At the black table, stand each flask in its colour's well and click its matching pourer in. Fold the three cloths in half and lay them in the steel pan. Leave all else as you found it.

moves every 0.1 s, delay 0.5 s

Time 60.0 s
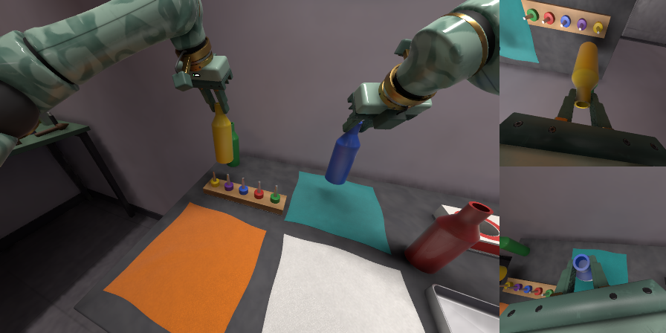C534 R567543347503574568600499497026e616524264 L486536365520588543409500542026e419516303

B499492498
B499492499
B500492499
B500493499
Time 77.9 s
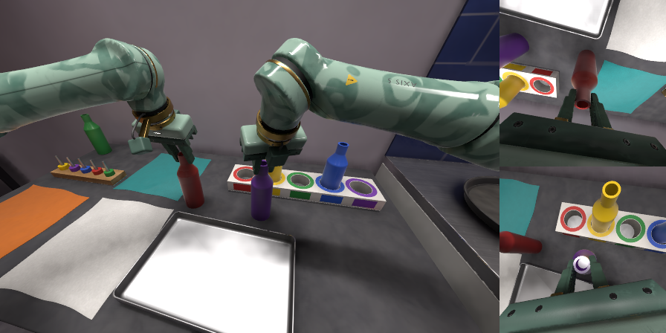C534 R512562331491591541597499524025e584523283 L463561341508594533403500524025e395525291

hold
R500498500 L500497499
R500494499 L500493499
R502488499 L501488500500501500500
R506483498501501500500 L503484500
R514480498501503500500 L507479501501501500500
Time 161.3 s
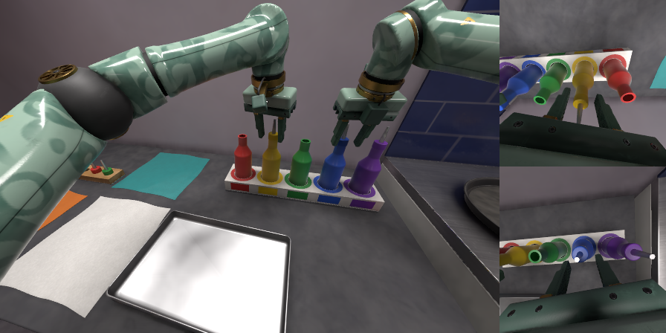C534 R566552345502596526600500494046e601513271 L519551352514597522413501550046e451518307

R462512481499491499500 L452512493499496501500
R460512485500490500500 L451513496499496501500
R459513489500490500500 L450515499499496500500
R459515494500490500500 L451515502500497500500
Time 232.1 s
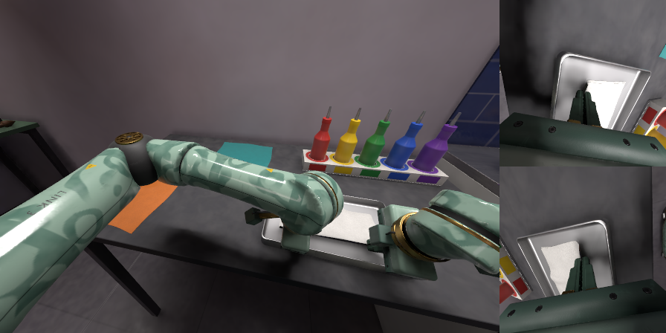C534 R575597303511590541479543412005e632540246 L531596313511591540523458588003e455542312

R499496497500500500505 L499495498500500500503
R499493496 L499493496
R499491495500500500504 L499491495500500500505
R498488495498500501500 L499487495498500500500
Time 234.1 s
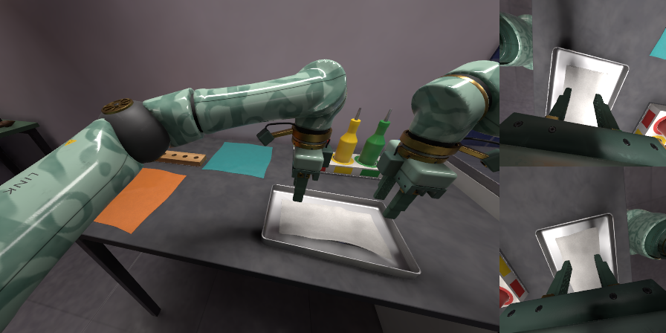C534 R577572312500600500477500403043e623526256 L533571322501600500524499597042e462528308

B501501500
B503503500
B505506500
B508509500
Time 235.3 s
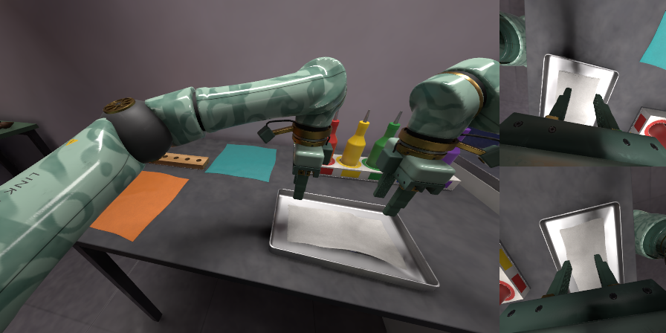C534 R577572312500600499477499403043e623526256 L533571322501600500524500597042e463528307

B520523500
B521523500
B521523500
B520523500
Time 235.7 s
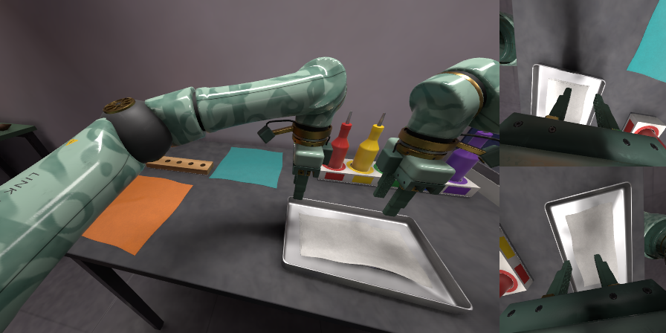C534 R577572312500600499477499403043e623526256 L533571322501600500524500597042e464528307

B520522500
B519522500
B518521500
B518520500
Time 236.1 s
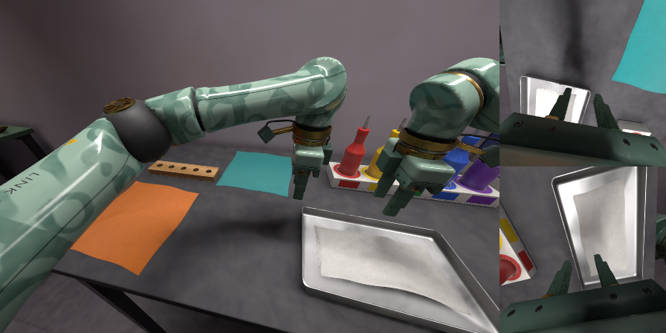C534 R577572312500600499477499403043e623526256 L534571322501600500524500597042e464528307

B517518500
B515516499
L500499499 B513514499
B511512500
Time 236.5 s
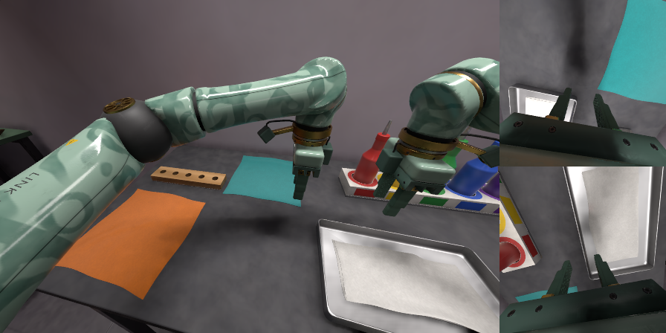C534 R577572312500600499477499403043e623526256 L533571322501600500524500597042e464528307

B509510500
B507508500
B505506500
hold
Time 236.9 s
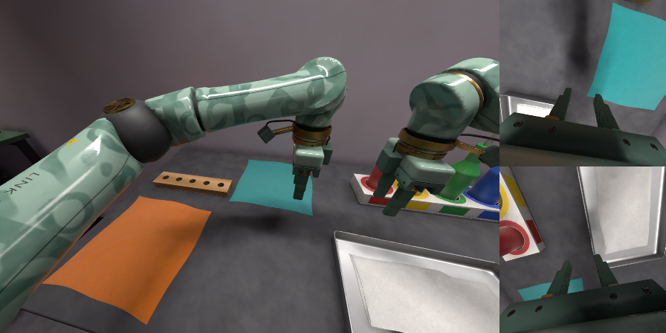C534 R577572312500600499477499403043e623526256 L533571322501600500524500597042e463528307

hold
hold
hold
hold
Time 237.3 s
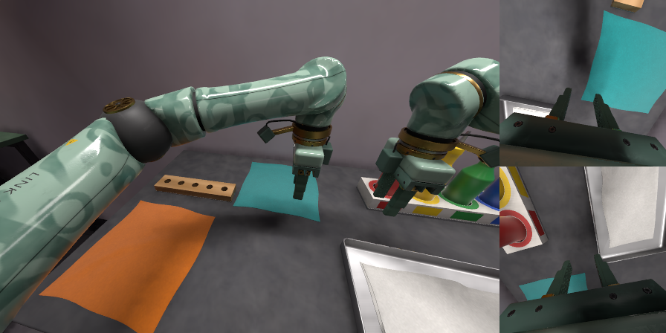C534 R577572312500600499477499403043e623526257 L533571322501600500524500597042e463528308

R498500503 L498500503
R496501507 L496501506
R492503513 L491503513
R488504519 L488504519
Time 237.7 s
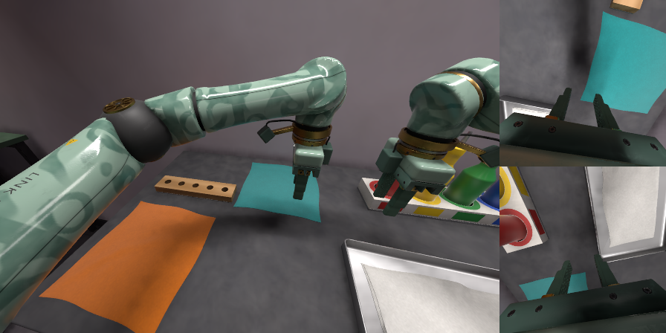C534 R577572312500600499477499403043e622526257 L533571322501600500524500597042e463528308

R484506526 L484505525
R482507530 L482507529
R480508533 L480508532
R479508535 L479508534
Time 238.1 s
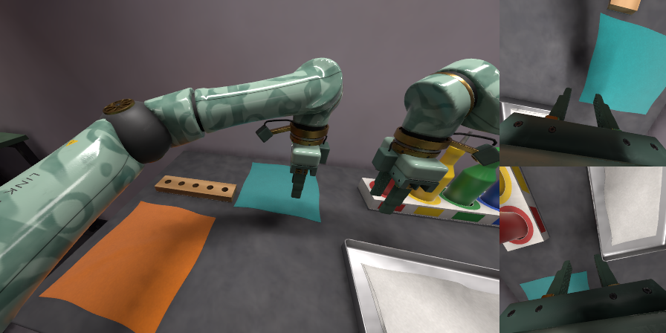C534 R576573314500600499477499403043e621526259 L532571325501600500524500597042e462528308

R479508536 L478508534
R479508535 L479508534
R480508534 L480507533500500501500
R481508532 L481507532
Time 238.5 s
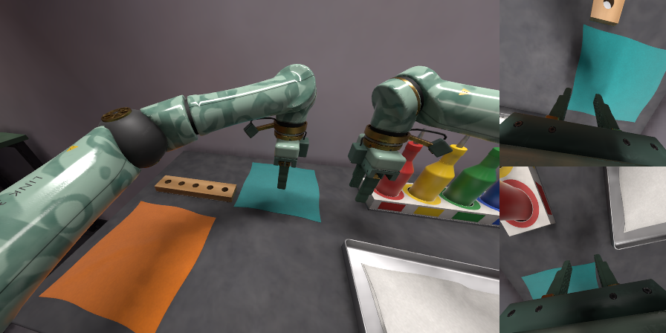C534 R569575326500600499477499403043e613526267 L526574336501600500524500597042e459531310

R484506528 L484506527
R486505523501499500500 L487505521
R490503516 L491502514
R494501510 L495501509
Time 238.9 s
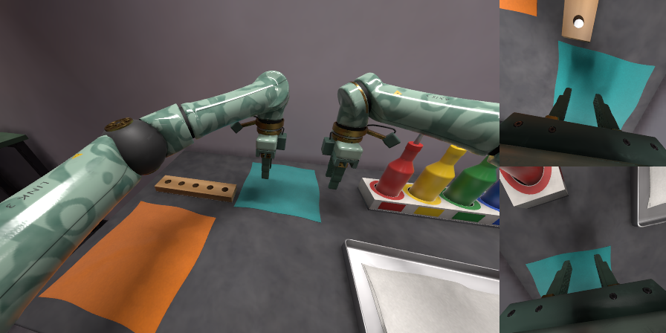C534 R560579341500600499477499403043e598528278 L517578351501600499524500597042e457536311

R498500504 L498500504
hold
hold
hold
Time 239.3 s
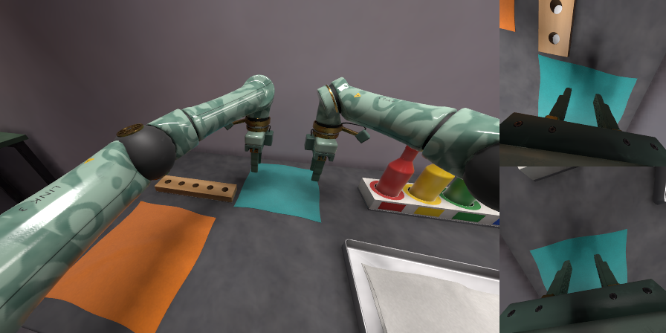C534 R554582352500600499478499402043e581531285 L510581362500600499524501597042e461538310

R500501500 L500501499
R500504500 L500503500
R500508500 L500507500
R500511500 L500511500
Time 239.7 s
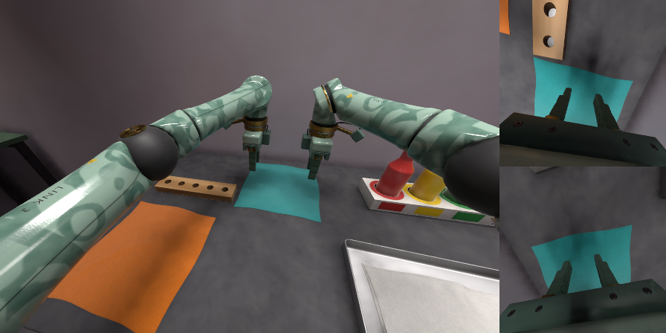C534 R553582354500600500478500402043e577532286 L509581364500600499524500597042e462538310

R500514500501501500500 L500516500
R500517501 L500518500
R500518501 L501518500501499499500
R499517500 L500518500
R499515499 L500515500
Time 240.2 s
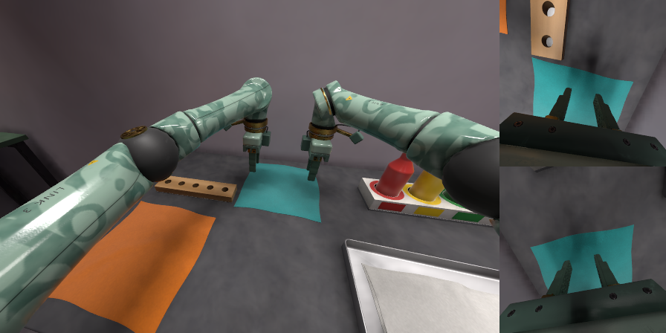C534 R553584355500600500478500402043e577533287 L509583364500600500524500597042e462539310

R500512500 L500513500
R501509500 L500509500
R500507500 L500507499
R500505499 L500506499
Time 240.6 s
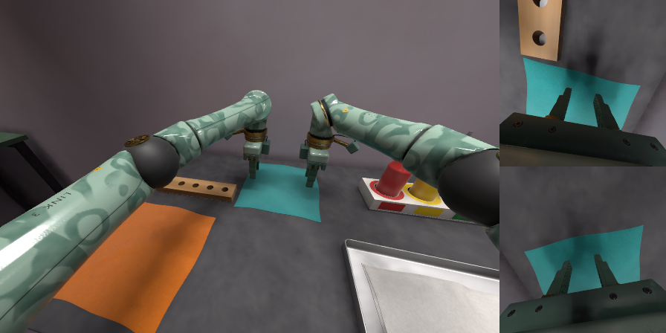C534 R553592355500600500478500403043e578537287 L509590364501600500523500597042e460544311

R500504499 L500505500
R500503499 L500503500
R500502500 L500502499
R500502500
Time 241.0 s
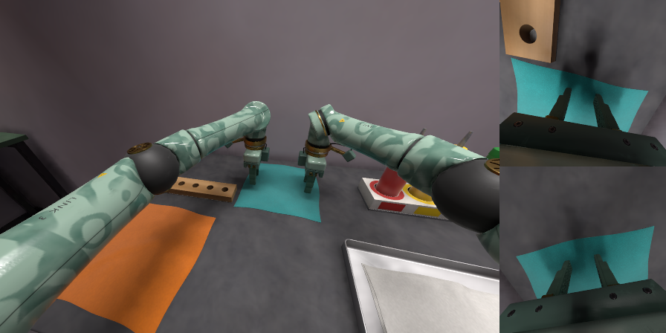C534 R553597355500600500478500403043e578540287 L509596365501600500523499597042e460547311

L500503499
hold
hold
R500502499500500500494 L500503500500500500496
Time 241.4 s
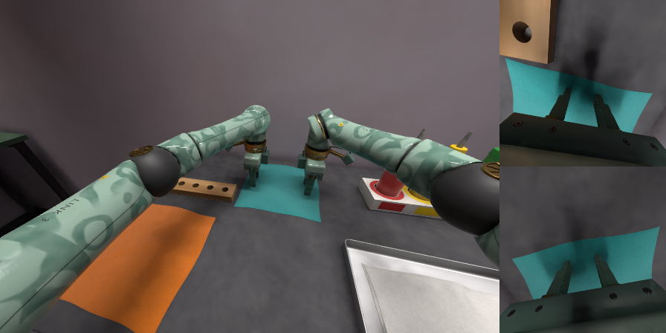C534 R553599355500600501478501403043e579541287 L509599365501600500523499597042e460548311

hold
R500502500
L500503500
R500502500500500500495 L500503500500500500494
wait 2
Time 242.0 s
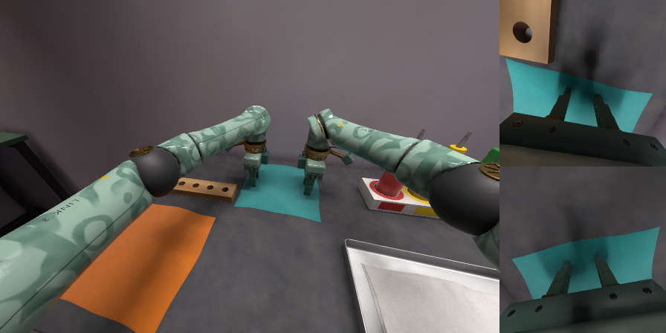C534 R553600355500600500478501403043e578542288 L509599365501600500523499597042e460548311

hold
R500502500500500500495 L500503501500500500495
hold
hold
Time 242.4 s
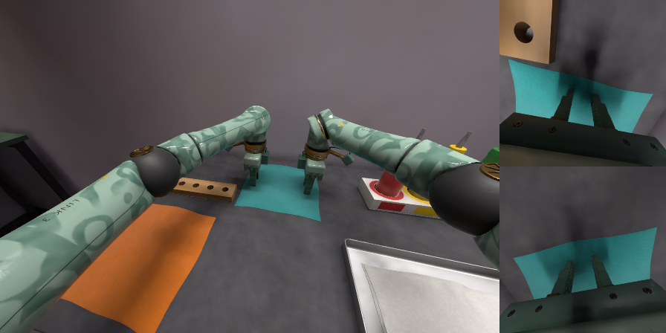C534 R553600355500600501478501403033e579542288 L509599365501600500523500597032e460548311

hold
R500502501500500500494 L500503501501500500494
hold
hold
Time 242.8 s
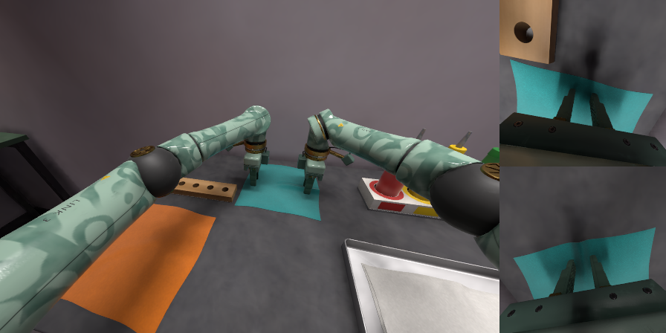C534 R553600355500600501478501403028e579542288 L509599365501600500523500597028e461548311

hold
R500502500500500500495 L500503500500500500495
hold
hold
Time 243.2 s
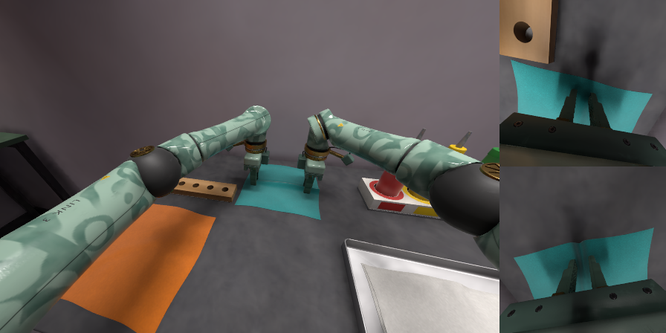C534 R553600355500600501478501403022e579542288 L510599365501600501523499597022e460548311

hold
R500502500500500500495 L500503501500500500494
hold
hold
hold
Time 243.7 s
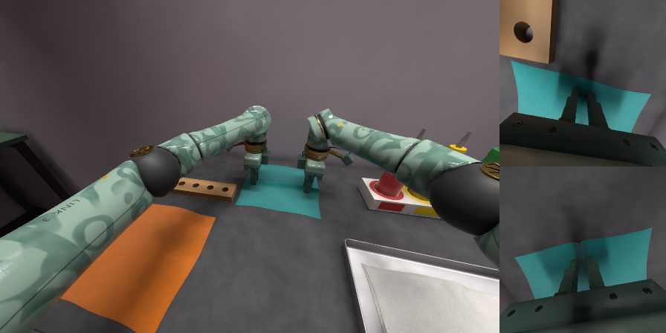C534 R553600355500600501478501403018e579542288 L510599365501600500523499597018e460548311

R500502501500500500496 L500503500500500500495
hold
hold
hold
R500502500500500500497 L499503500500500500496
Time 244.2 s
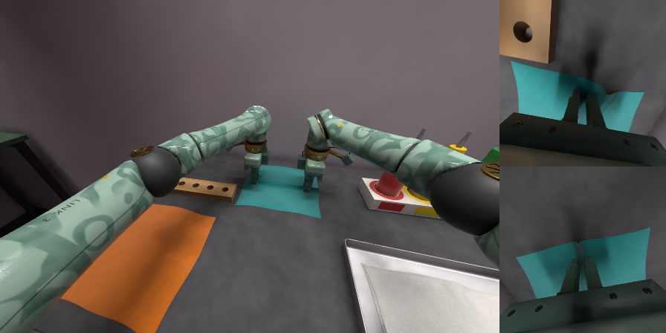C534 R553600355500600501478501403013e579542288 L510599365501600501523499597013e460548311

hold
R501502500500500500504
hold
R501502500500500500495
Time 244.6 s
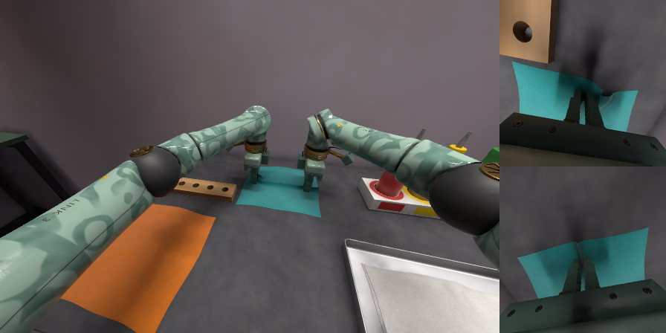C534 R553600355500600501478501403008e578542288 L510599365501600501523499597010e460548311

hold
hold
hold
hold
hold
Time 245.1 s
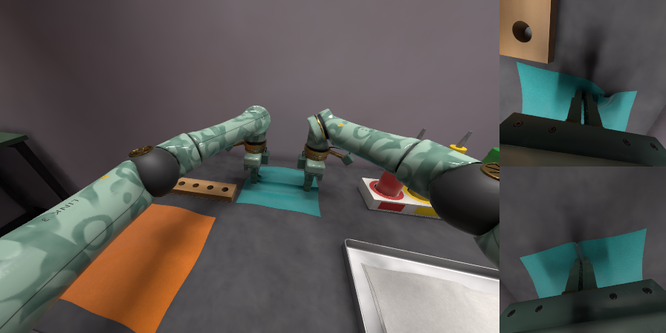C534 R553600355500600501478501402003e579542288 L510599365501600501523499597006e460548311

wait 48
R500499500 L499500500
R500496500 L499497500
R500493500 L499493499
R501490499 L500490499
R500489499 L500490499500500500495
R500490500 L500491499
R500493499 L499492499
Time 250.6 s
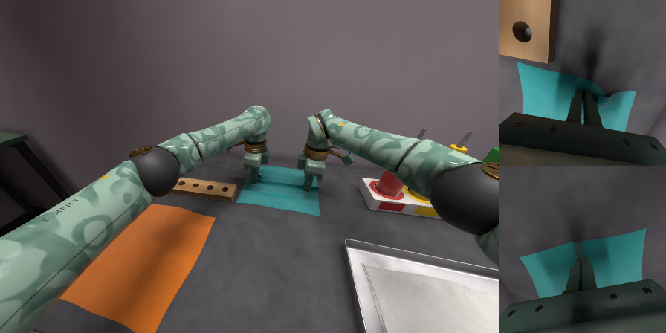C534 R553599355500600501478501403002e579541287 L510598365501600501523499597006e460548311

R500495499 L499494500
R500497499 L500497500
hold
hold
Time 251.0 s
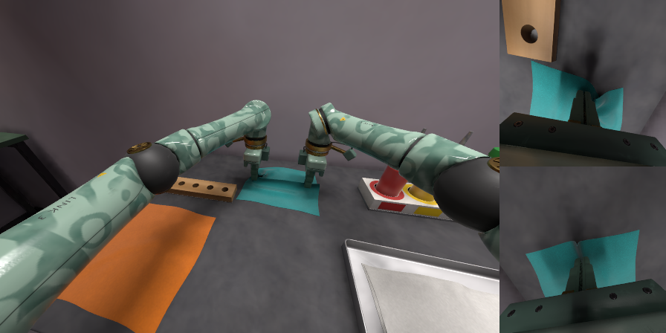C534 R553595355500600501478501403002e578539287 L509595365501600501523499597001e460547311

hold
hold
L500499499500500500540
L500499499500500500540
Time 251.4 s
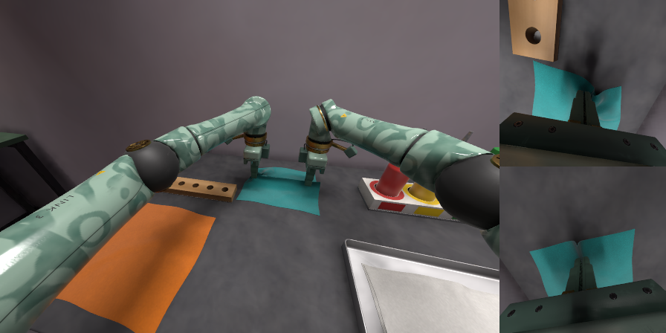C534 R553594355500600501478501403002e578538287 L509593365501600500523499597001e460545311

L500499499500500500536
hold
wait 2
L500497500501500500500
L500494501502500500497
